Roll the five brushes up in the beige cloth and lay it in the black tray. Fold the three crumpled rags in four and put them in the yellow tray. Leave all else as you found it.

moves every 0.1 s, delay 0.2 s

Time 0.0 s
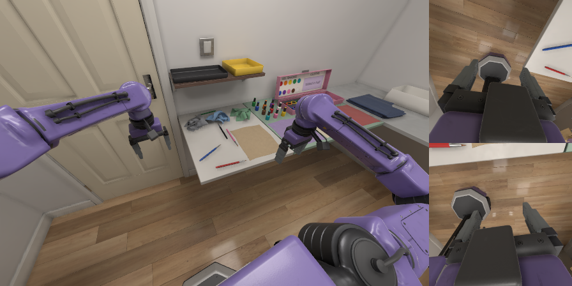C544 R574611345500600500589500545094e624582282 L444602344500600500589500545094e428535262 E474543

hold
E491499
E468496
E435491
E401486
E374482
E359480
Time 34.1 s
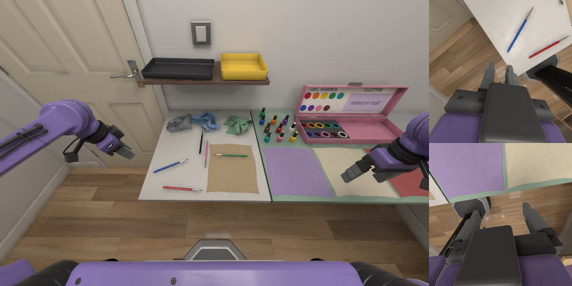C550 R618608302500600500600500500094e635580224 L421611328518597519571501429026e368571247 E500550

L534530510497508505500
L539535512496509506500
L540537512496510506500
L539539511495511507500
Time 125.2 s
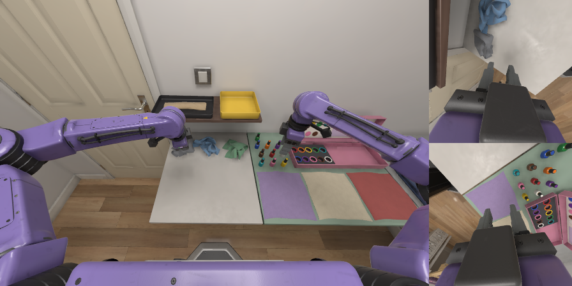C550 R573621342500600500533500594041e624570275 L468623349500593537527536411030e395560289 E500550

R500512500e500512500 L500513500e500513500
R500522500e500522500 L500522500e500522500
R500530500e500528500 L500529500e500528500
R500534500e500530500 L500534500e500530501
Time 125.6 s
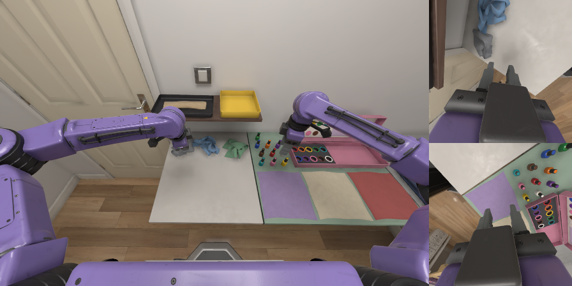C550 R573621342500600500533500594041e624569275 L468623349500593537526536411030e395560290 E500550

R500530500e500527500 L500530500e500528501
R500525500e500524500 L500526500e500525500
R500524500e500525500 L500523500e500524500
R500521500e500524500 L500521499e500523499
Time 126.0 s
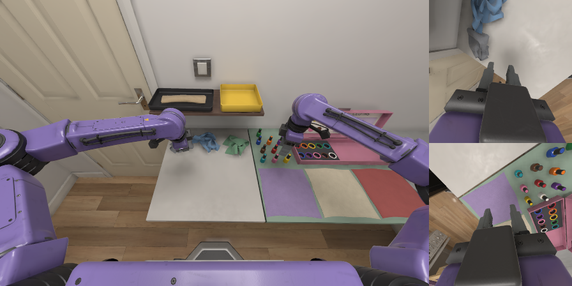C550 R573623342500600500533500594041e624570275 L468625349500593537526536410030e395560290 E500550

R500515500e500519500 L500514500e500519499
L500507500
hold
hold
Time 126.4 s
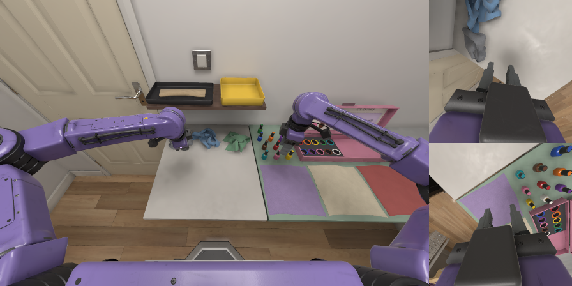C550 R573621342500600500533500594041e624569275 L468623349500593537526536411030e395560289 E500550

hold
hold
R498501501500501500497
R492506503501504501500 L498502499499499500500
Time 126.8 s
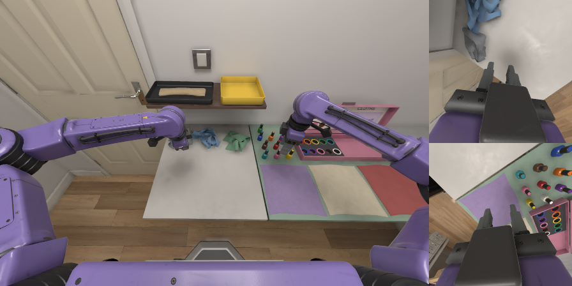C550 R573621342500600500533500594041e624570275 L468623349500593537526536411030e395560290 E500550

R483512506502508502500 L495504497499497499500
R471521511504513504500 L492507495498494498500
R462527516505517505497 L490510493498492497500
R457531520506520506500e484512522 L489511493497492497500
